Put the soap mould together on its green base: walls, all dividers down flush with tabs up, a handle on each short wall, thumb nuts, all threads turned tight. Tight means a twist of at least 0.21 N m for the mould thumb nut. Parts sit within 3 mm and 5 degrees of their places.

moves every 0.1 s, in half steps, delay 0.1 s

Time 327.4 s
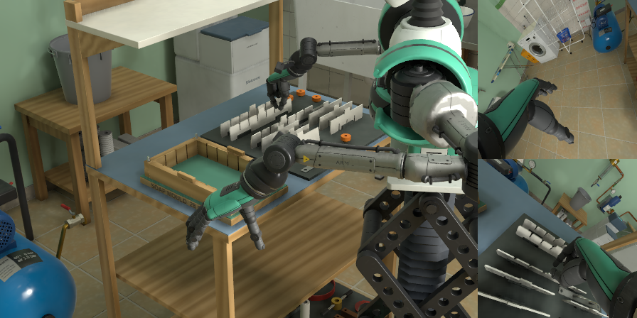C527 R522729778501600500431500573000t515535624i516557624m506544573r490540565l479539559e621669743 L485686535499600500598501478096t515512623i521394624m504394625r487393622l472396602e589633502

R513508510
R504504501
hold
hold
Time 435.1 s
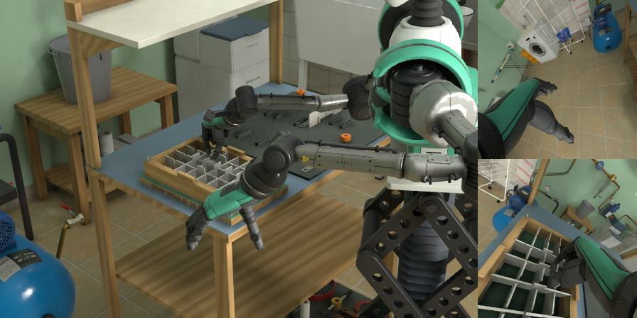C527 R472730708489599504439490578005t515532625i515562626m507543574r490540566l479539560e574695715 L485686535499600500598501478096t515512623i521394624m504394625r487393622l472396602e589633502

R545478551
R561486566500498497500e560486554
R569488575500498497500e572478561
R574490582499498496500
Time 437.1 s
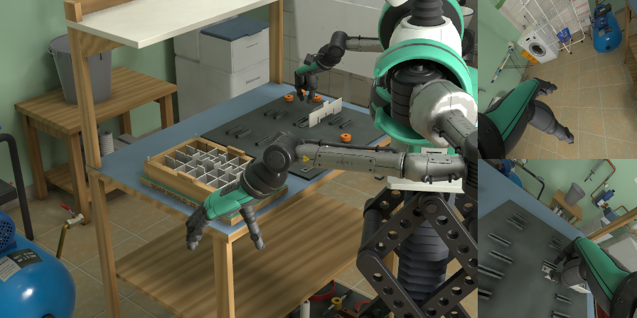C527 R544726786499600500433499574005t515532625i515562626m507543574r490540566l479539560e639668734 L485686535499600500598501478096t515512623i521394624m504394625r487393622l472396602e589633502

R568516573
R554514559500500497500
R535508541
R518502521
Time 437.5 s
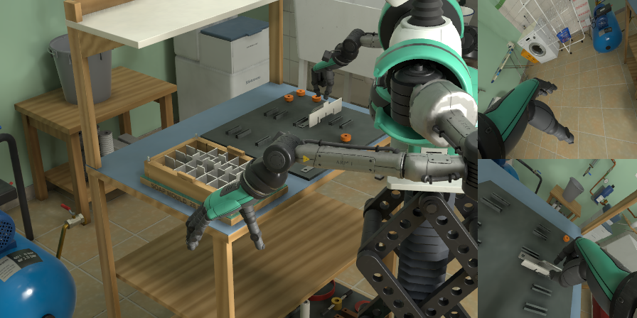C527 R558730800501600500432501573005t515532625i515562626m507543574r490540566l479539560e641666734 L485686535499600500598501478096t515512623i521394624m504394625r487393622l472396602e589633502

hold
hold
hold
hold
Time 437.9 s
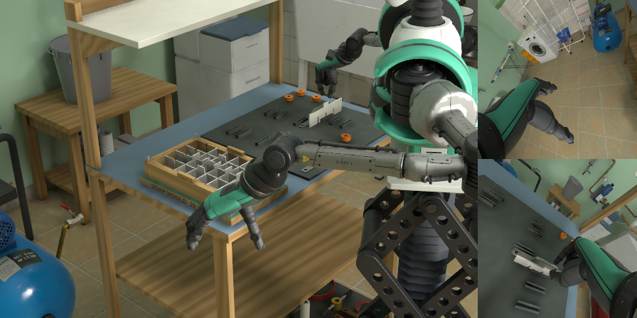C527 R560730803501600500432501573005t515532625i515562626m507543574r490541566l479539560e641666734 L485686535499600500598501478096t515512623i521394624m504394625r487393622l472396602e589633502

R499516499500498500500
R497532497
R497536500
R497530500
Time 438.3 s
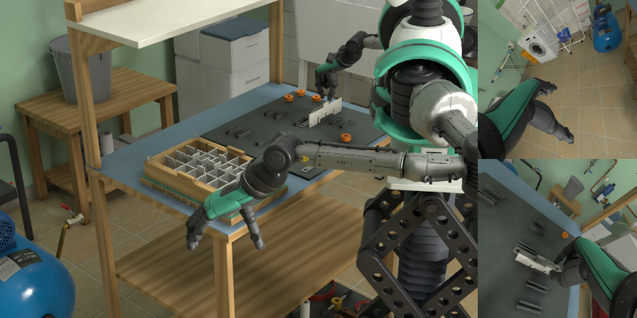C527 R560732803502600500431501573005t515532625i515562626m507543574r490540566l479539560e641667734 L485686535499600500598501478096t515512623i521394624m504394625r487393622l472396602e589633502

R500518500
R500506500
hold
hold
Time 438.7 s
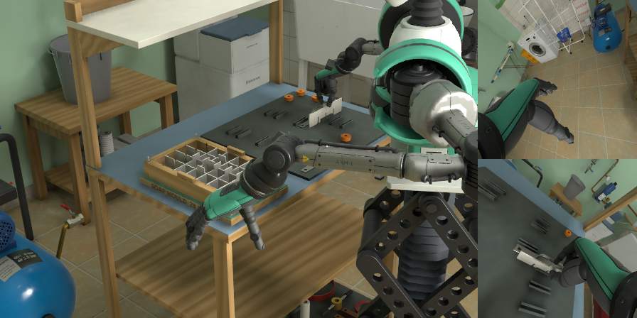C527 R560737803501600500431501573005t515532625i515562626m507543574r490541566l479539560e640668734 L485686535499600500598501478096t515512623i521394624m504394625r487393622l472396602e589633502

Rt500506500i501494500
hold
Rt500506500i501493500
Rt500505500i501493500
R500494500t500505500
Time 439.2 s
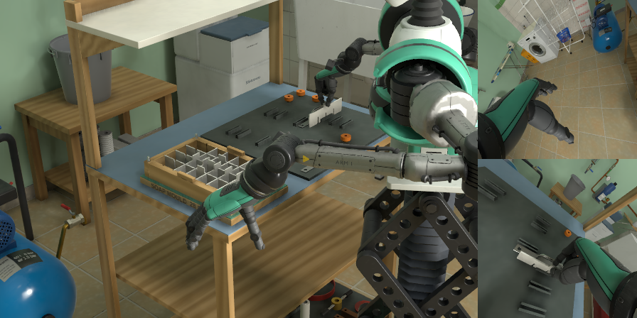C527 R560737803501600500431501573000t515538625i516556626m507543574r490541566l479539560e640668734 L485686535499600500598501478096t515512623i521394624m504394625r487393622l472396602e589633502

R500484500t500504498i501495498
R500470497t500508496i501492497m500500497r500500497l500501498e508486503
R500456497t501509496i501494497l501500497
R500454500t501509497i501496498m500500497r500500497l501500497
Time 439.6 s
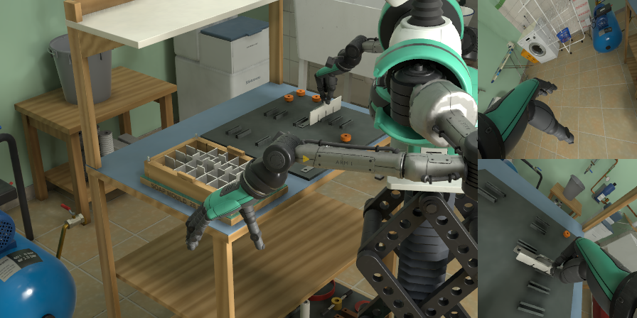C527 R560734803501600500431501573000t515538625i517551625m507543573r490541565l479539559e640667734 L485686535499600500598501478096t515512623i521394624m504394625r487393622l472396602e589633502

R500462500m500500497r500500497l501500497e504502496
R500476500e500508494
R500488500m500500497r500500497l500500498
hold
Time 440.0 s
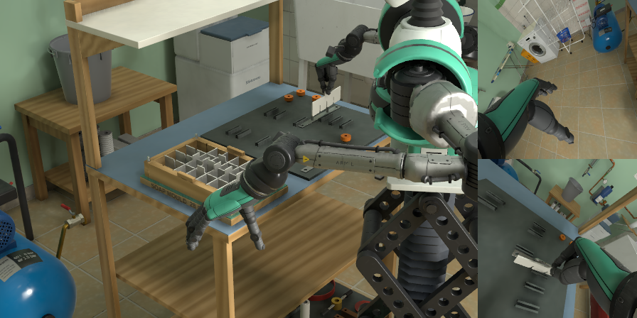C527 R560727803501600500431501573000t515537625i517550625m507544569r490540561l479539555e642666733 L485686535499600500598501478096t515512623i521394624m504394625r487393622l472396602e589633502

Ri500497498m500500497r500501498l500501498
hold
R500498500501500499500e497510497
Rt502510497m500501499r499501499l500501499e493530487
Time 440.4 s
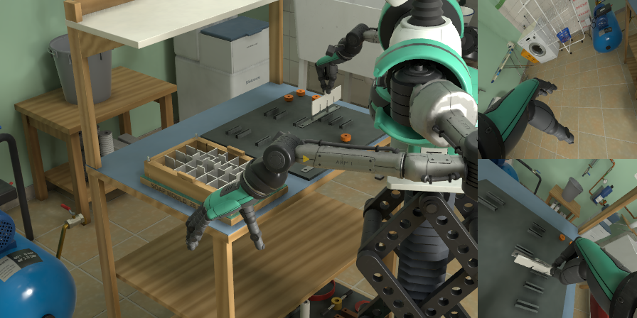C527 R560726803501600500431501573000t515537625i517550625m507544566r491541559l479540553e642666733 L485686535499600500598501478096t515512623i521394624m504394625r487393622l472396602e589633502

Re486546480
R500500500e482552476
Re479550476
hold
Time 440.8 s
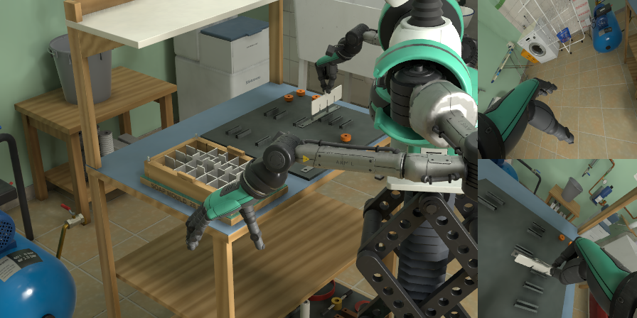C527 R560726803502600501431501573000t515537625i517550625m507544565r490542558l479541552e639674730 L485686535499600500598501478096t515512623i521394624m504394625r487393622l472396602e589633502

hold
hold
R500478500
R499456499
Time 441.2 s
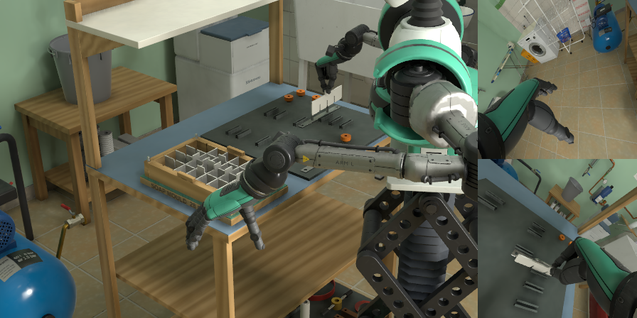C527 R560726803502600501431501573000t515537625i517550625m507544565r490542558l479541552e638678728 L485686535499600500598501478096t515512623i521394624m504394625r487393622l472396602e589633502

R489444492
R479448482
R460464469
R446484458i500498499r500501499
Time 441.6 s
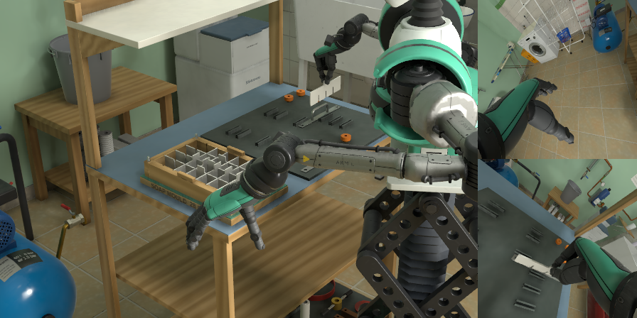C527 R558717801502600501432501573000t515537625i517550625m507544565r490542558l479541552e638676729 L485686535499600500598501478096t515512623i521394624m504394625r487393622l472396602e589633502

R429496444500502500500
R418498435
R412498430499502501500
R412498430499502501500
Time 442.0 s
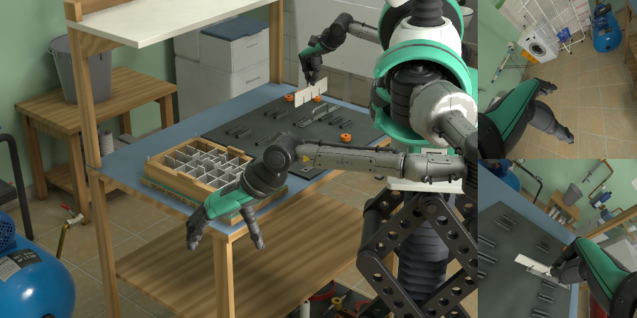C527 R544714790502600501432500574000t515537625i517551625m507544565r490543557l479541552e634677732 L485686535499600500598501478096t515512623i521394624m504394625r487393622l472396602e589633502

R412500430
R412500430500502500500
R412498430501502501500
R412498430
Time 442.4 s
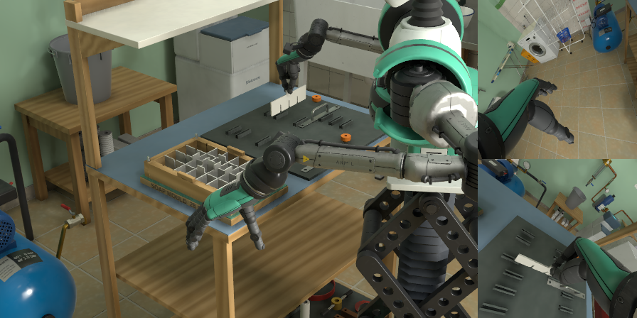C527 R525715775501600501433500575000t515537625i517551625m507544565r490543557l479541552e624677737 L485686535499600499598501478096t515512623i521394624m504394625r487393622l472396602e589633502

R412498430499502501500
R412500430499502501500e414520502
R412500432499502501500e409530486
R412500430
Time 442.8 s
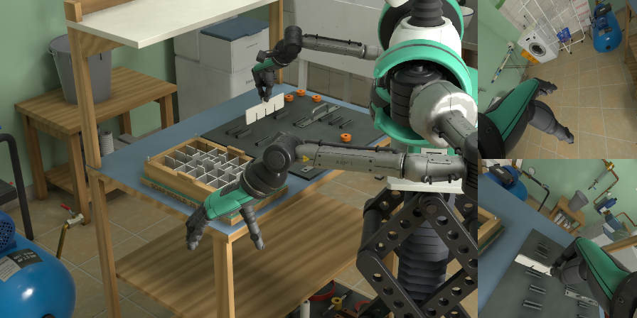C527 R507714761501600501435500576000t515537625i517551625m507544565r490543557l479541552e608678741 L485686535499600499598501478096t515512623i521394624m504394625r487393622l472396602e589633502

R412498430501502501500
R411500428501502501500
R411498428
R412498430500502503500
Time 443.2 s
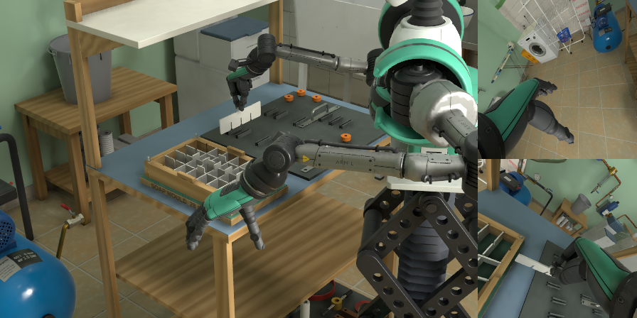C527 R489715747501600502436499577000t515537625i517551625m507544565r490543557l479541552e588684735 L485686535499600499598501478096t515512623i521394624m504394625r487393622l472396602e589633502

R412498430
R412500430
R414500431500502500500
R416500434
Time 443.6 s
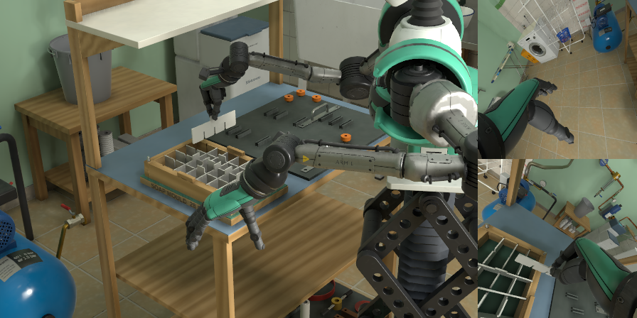C527 R470714732500600502436499577000t515537625i517551625m507545565r490543557l479541552e568686724 L485686535499600499598501478096t515512623i521394624m504394625r487393622l472396602e589633502

R429502444500502503500
R445508456500502503500
R467522473
R483530486
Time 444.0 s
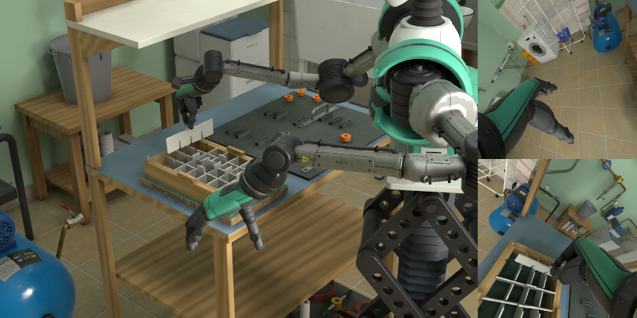C527 R455715720500600502438498578000t515537625i517551625m507544565r490543557l479541552e554683714 L485687535499600500598501478096t515512623i521394624m504394625r487393622l472396602e589633502

R493524496
hold
hold
hold
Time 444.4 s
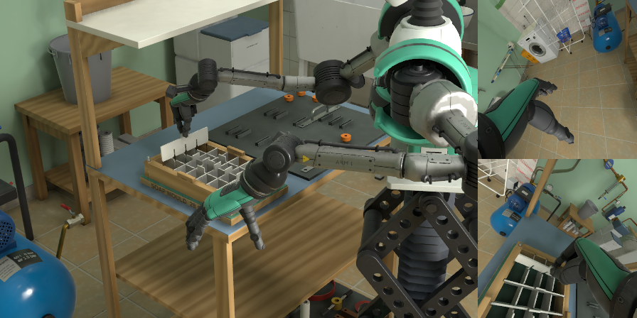C527 R452719718500600502438498578000t515537625i517551625m507545565r490543557l479541552e552683711 L485686535499600500598501478096t515512623i521394624m504394625r487393622l472396602e589633502

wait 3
R501502501501498501500
R501502501501494501500
R500502500503492500500
R500502500501494499500
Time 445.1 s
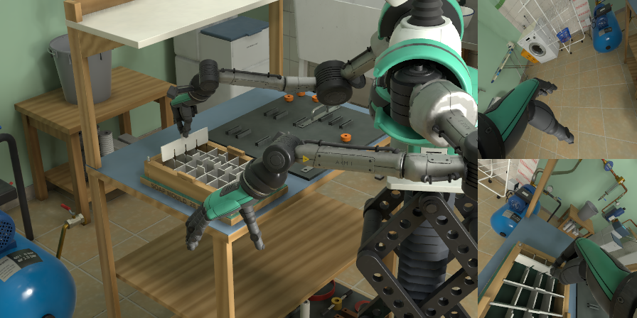C527 R453720718499600503436497577000t515537625i517551625m507545565r490543557l479541552e553683712 L485686535499600500598501478096t515512623i521394624m504394625r487393622l472396602e589633502

R501506499
R500506500
R500508500
R500508500
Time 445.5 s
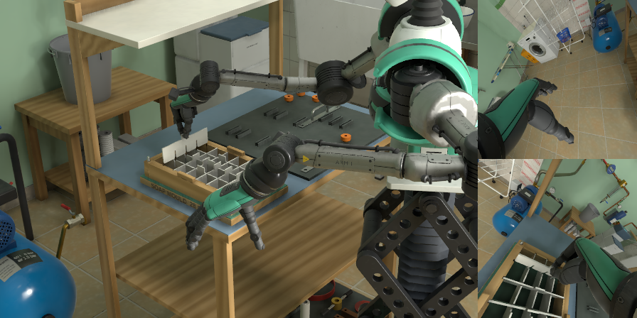C527 R453721718499600503434497575000t515537625i517551625m507545565r490543557l479541552e553683712 L485686535499600500598501478096t515512623i521394624m504394625r487393622l472396602e589633502

R501510499
R500510500
R500510500
R500508500
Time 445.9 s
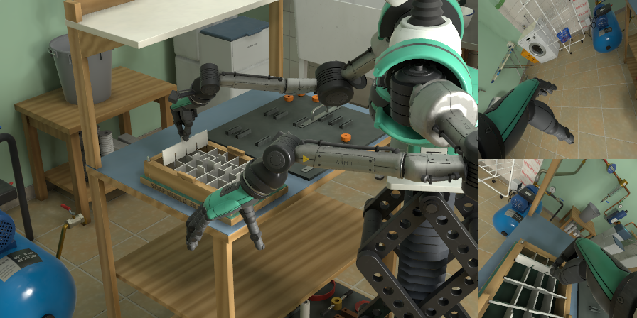C527 R453723718499600503434497575000t515537625i517551625m507545565r490543557l479541552e554684711 L485686535499600500598501478096t515512623i521394624m504394625r487393622l472396602e589633502

R500508500
R500508500
hold
hold
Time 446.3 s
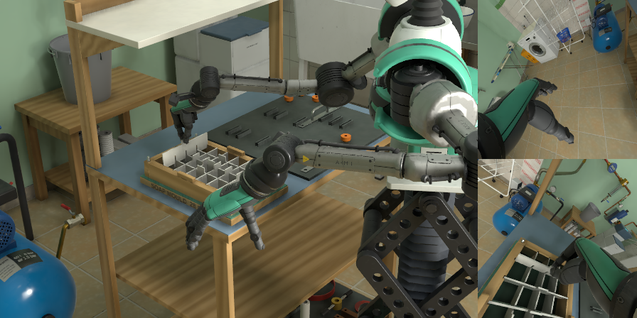C527 R453725718499600503434497575000t515538625i517551625m507545565r490543557l479541552e554684711 L485686535499600500598501478096t515512623i521394624m504394625r487393622l472396602e589633502

hold
R500508500499498501500
R500518500499498504500
R501528501
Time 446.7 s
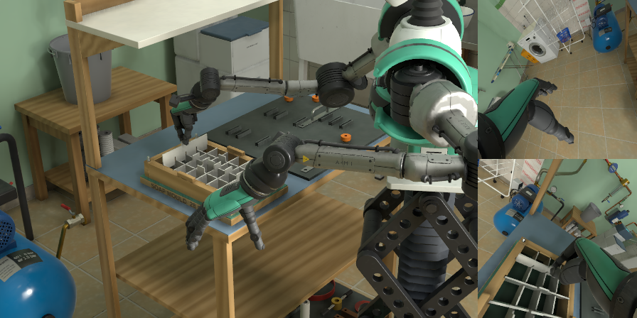C527 R453726718499600503434497575000t515538625i517551625m507545565r490543557l479541552e554684711 L485686535499600500598501478096t515512623i521394624m504394625r487393622l472396602e589633502

R500532500
R501532499
R501528499e501502501
R500518500
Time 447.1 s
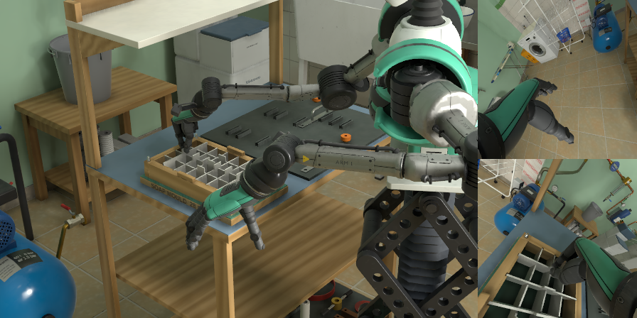C527 R453732718498600502434497575000t515538625i517551625m507545565r490543557l479541552e555686710 L485686535499600500598501478096t515512623i521394624m504394625r487393622l472396602e589633502

Rt501507498i500498499
Rt500502499i500499500
Rt500499500i500501500
Rt500499500i500502500
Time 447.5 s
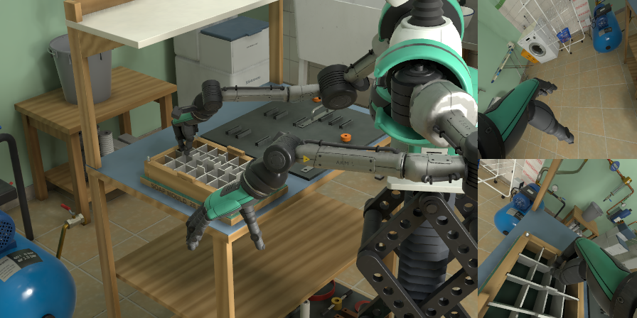C527 R453734718497600503434496575000t515537625i517551626m507545565r490543557l479541552e555686711 L485686535499600500598501478096t515512623i521394624m504394625r487393622l472396602e589633502

Rt500498500
Rt500498500i499504501
Rt500495500i498509501m500500501r500499501l500500501
Rt500491500i497519501m500499505r500498504
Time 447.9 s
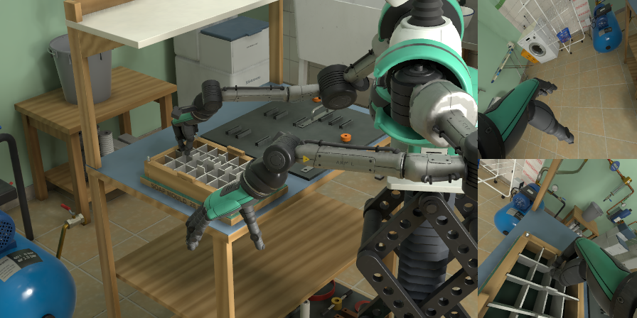C527 R452734718497600503434496575000t515535624i517552626m507545565r490543557l478541552e555686711 L485686535499600500598501478096t515512623i521394624m504394625r487393622l472396602e589633502

Rt500490500i498512500m500500506r500499504l500498505
Ri499507498m500500506
Rt500499500i500501498m500499504r500500502l500500503
Rt500503500i500499499m500499503r500499505l501500503
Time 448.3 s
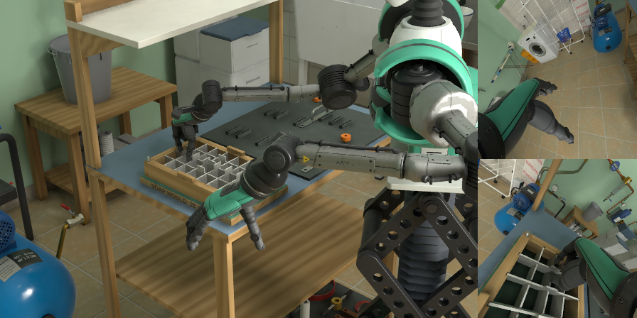C527 R453734718497600503434496575012t515527624i515564625m507544572r490541561l478539557e555686711 L485686535499600500598501478096t515512623i521394624m504394625r487393622l472396602e589633502

Rt500504500i500497500r500499504
Rt501508499i501493499m500500498r500500499l501500499
Rm500500497
Rt501506499i501495499m500500497r500500497l501500497
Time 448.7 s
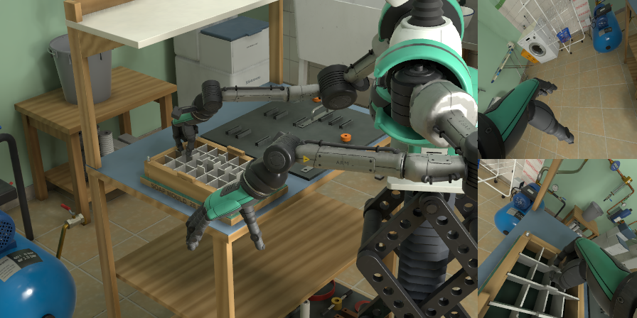C527 R453734718497600502434497575003t515532624i516558624m507543572r490540564l479539558e555686711 L485686535499600500598501478096t515512623i521394624m504394625r487393622l472396602e589633502

Rt500504499m500500497r500500497l500500498
Ri500498500m500500497l500500498
Rt499496502i499506502m499500502r500500502l500500502
Rt499494502m499501504
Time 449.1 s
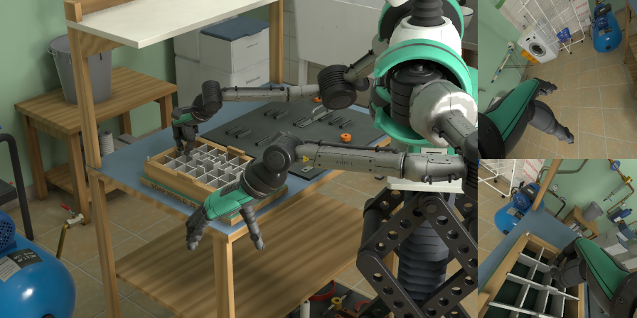C527 R453734718497600502434496575000t516537623i516555624m507543569r490540561l479540555e555686711 L485686535499600500598501478096t515512623i521394624m504394625r487393622l472396602e589633502

Rt499494502
Rt499495501m500500502r500500502l500500502
Rt500495501m500500502r500500502
Rr500500502
Rt500496501
hold
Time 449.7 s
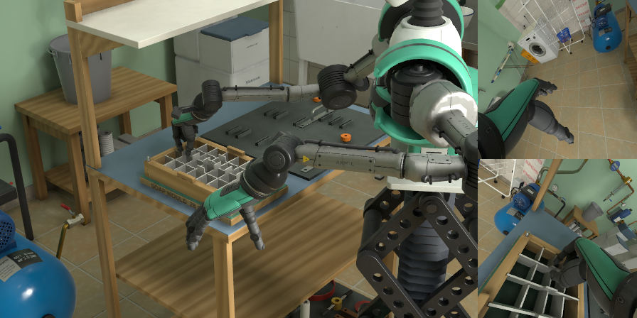C527 R453734718497600502434496575006t515531625i516561626m506544574r490540566l478539559e555686711 L485686535499600500598501478096t515512623i521394624m504394625r487393622l472396602e589633502

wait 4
Rt501499500
hold
hold
R500492500
R500474500t501500500
R500460500t500501500
R500458500
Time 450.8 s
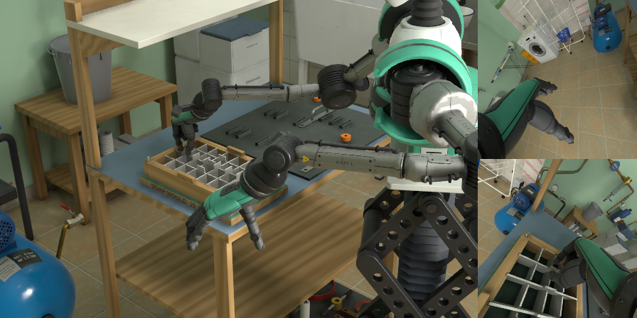C527 R453732718497600502434497575007t515530625i516561626m506544574r490540566l478539559e555686711 L485686535499600500598501478096t515512623i521394624m504394625r487393622l472396602e589633502

R501468501
Rt500501500
hold
hold
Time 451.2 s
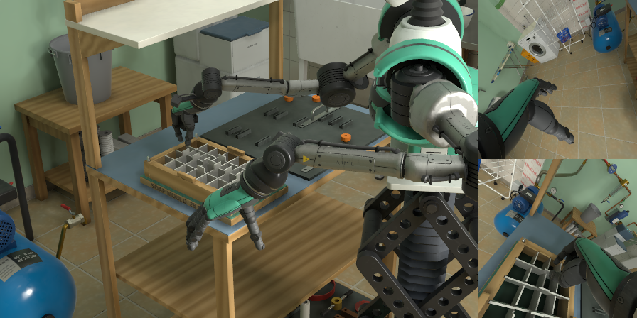C527 R453725718497600502434496575006t515532625i516561626m506544574r490540566l478539559e555685712 L485686535499600500598501478096t515512623i521394624m504394625r487393622l472396602e589633502

hold
Rt499498500i500503500m500500501
Rt499488502i500511502m500501512
Rt500477502i501527502m499515535
Rt500465499i504530500m497545546
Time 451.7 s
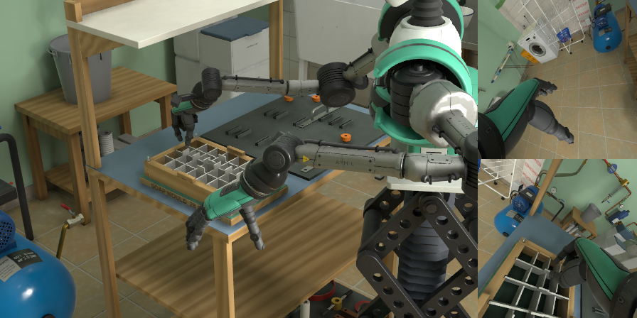C527 R453725718497600502434496575011t515528625i516566626m506544578r490540566l478539559e555685712 L485686535499600500598501478096t515512623i521394624m504394625r487393622l472396602e589633502

Rt501471498i505526498m501557534
Ri506518497m502544513
Rt500490497i504511497m502519501
Rm501507499
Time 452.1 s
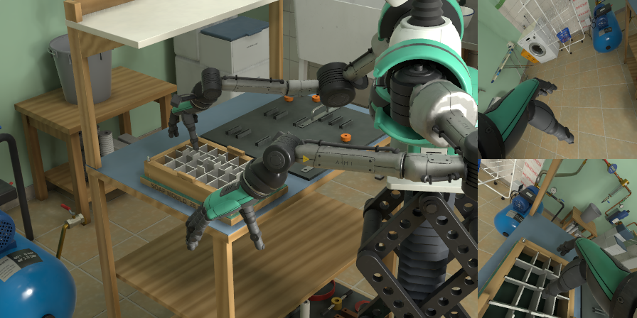C527 R453725718497600502434496575092t515493625i521601626m506599626r490540566l478539559e555685712 L485686535499600500598501478096t515512623i521394624m504394625r487393622l472396602e589633502

Rt500497499i501502499
Rt500499500
Rm500501500
hold
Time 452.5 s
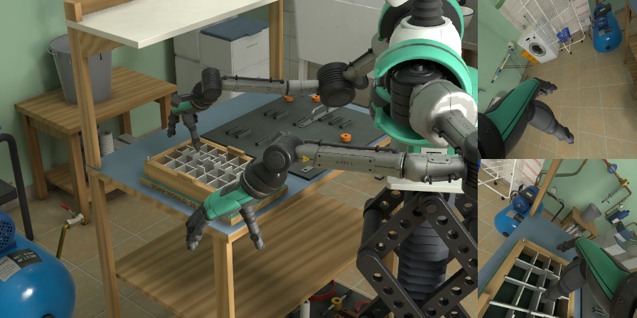C527 R453725718497600502434496575096t515488623i523602626m507606625r490540566l478539559e555685712 L485686535499600500598501478096t515512623i521394624m504394625r487393622l472396602e589633502

hold
R520496503t500505501i501498500m500495500
R545492508499502499500t500510501i501492500m500489500
R575490513499504499500t500512501i500492499m500488500
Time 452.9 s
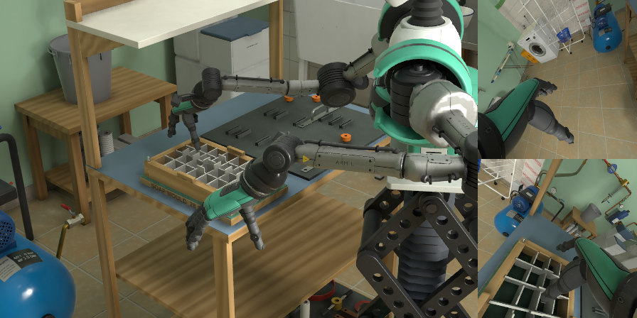C527 R454725718497600502434496575096t515489623i523600626m507605625r490540566l478539559e556685713 L485687535499600500598501478096t515512623i521394624m504394625r487393622l472396602e589633502

R593486517499506499500t500513500m500488500
R606484518500506497500t500512500i500493499m500488500e585518548
R610484520500506497500t500512500i500489500m500488500e588512548
R612488518500506497500t500513500i500488500m500488500e589506544
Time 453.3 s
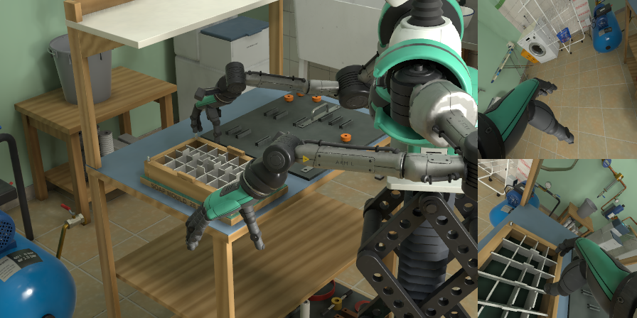C527 R472722721498600502437497577069t515506624i523590625m506589625r490540566l478539559e571690721 L485686535499600500598501478096t515512623i521394624m504394625r487393622l472396602e589633502

R610490520500508497500t500511500i500488500m500488500e591500539
R610492520499508496500t500509500i500488500m500488500
R612496518499506496500t500509500i500488500m500488500
R612500518500506497500t500509500i500495500m500495500
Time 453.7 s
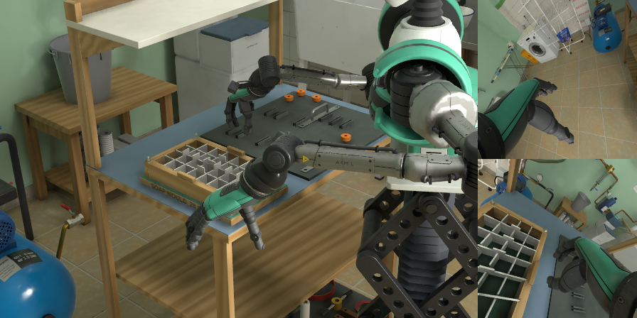C527 R494720725498600502441498580039t515520624i524574625m506573625r490540566l478539559e590690729 L485686535499600500598501478096t515512623i521394624m504394625r487393622l472396602e589633502

R612506518500508497500t500503500i500495500m500495500
R610510520497508497500t500504500
R609512518497508497500t500502499m500498499e610452517
R609516518500508497500t500507498i500496499m500496499r500500497l500500498
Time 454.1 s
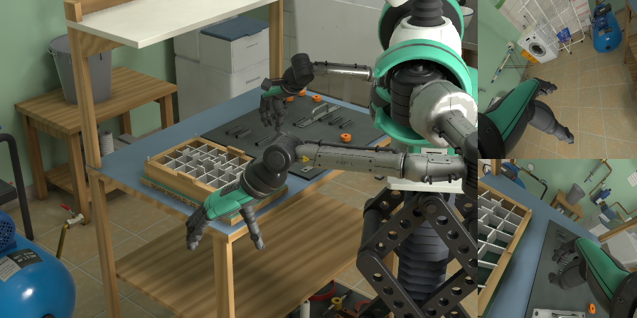C527 R517721729499600501444499583024t515527625i524566626m506565625r490540566l478539559e612685734 L485686535499600500598501478096t515512623i521394624m504394625r487393622l472396602e589633502

R609518518500506497500t500501500i500499500m500499500r500500501l500500501
R605520517500506497500t500504500i500498500m500498500r500500499l501500500
R596520517500506497500t500498501i500501500m500502500r500500502l501500501
R576528514500506497500i500501500r500500501e579468460
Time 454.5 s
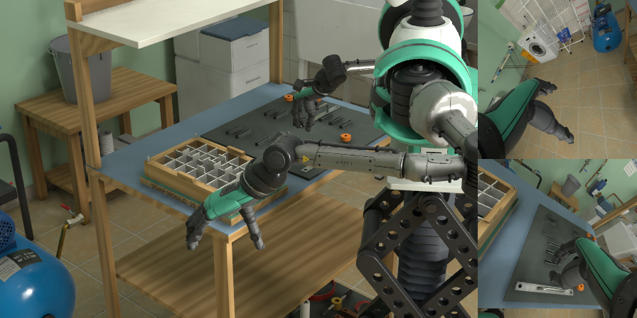C527 R539724732500600500448500586017t515531624i524563625m506562625r490540565l479539559e636675732 L485686535499600500598501478096t515512623i521394624m504394625r487393622l472396602e589633502

R557538511e552476467
R533544507e525490480
R514544503500502500500e506502489
R503528500
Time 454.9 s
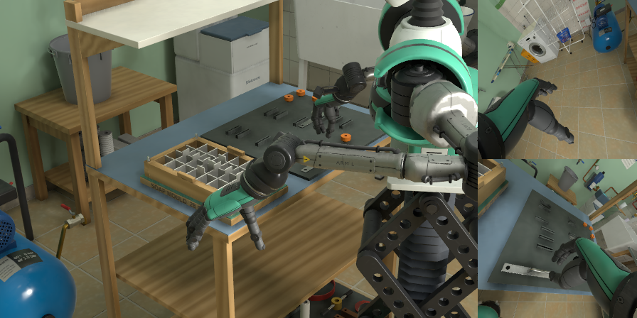C527 R552731734501600500450501587020t515529624i524564625m506564625r490540566l479539559e648670725 L485686535499600500598501478096t515512623i521394624m504394625r487393622l472396602e589633502

hold
hold
hold
hold
R499512499
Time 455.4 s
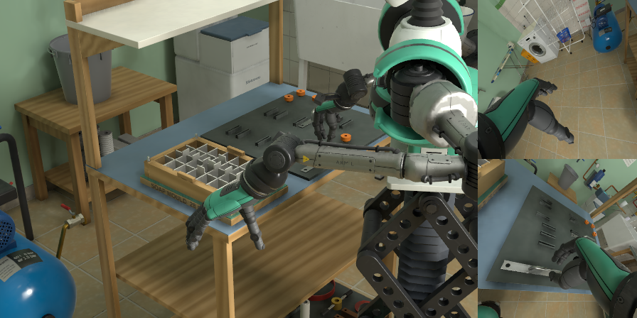C527 R553735734501600500451501587020t515529624i524564625m506564625r490540566l479539559e648670724 L485686535499600500598501478096t515512623i521394624m504394625r487393622l472396602e589633502

R499526499503500500500
R500534500
R500534500
R500534500
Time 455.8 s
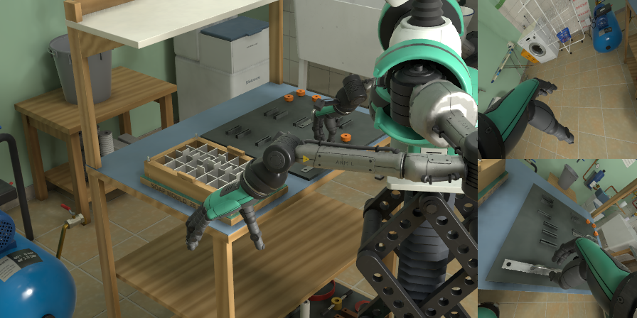C527 R552739734501600501451500587020t515529624i524564625m506564625r490540566l479539559e647672724 L485686535499600500598501478096t515512623i521394624m504394625r487393622l472396602e589633502

R500530500
R500516500e496502501
Re497498506
hold
